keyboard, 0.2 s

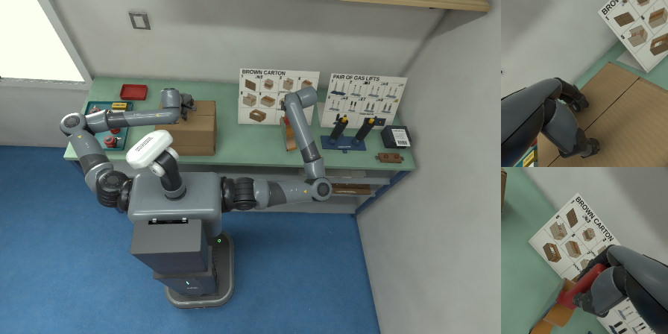R 254 944 844, 9 100 0, -21 2 98, 16, tips 17 28 123, 25 60 125, 6 61 125, -13 54 119. L -217 995 855, 0 100 1, -13 1 -99, 58, tips 16 -10 123, 27 -83 124, 6 -86 124, -16 -86 121. Base. Camera 2044, 7 86 50, 100 -8 0

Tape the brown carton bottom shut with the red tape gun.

R> a4 r5 q1 x15 L> z4
